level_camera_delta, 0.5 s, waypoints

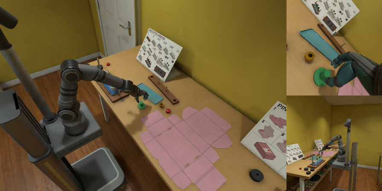R -15 837 795, 0 100 0, 82 0 58, 37, tips 12 14 104, 20 64 105, 6 65 105. Base. Camera 1780, 0 71 71, 100 0 0

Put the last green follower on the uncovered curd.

R500521500500499499501t500500500i500500500m500500500 B500500500
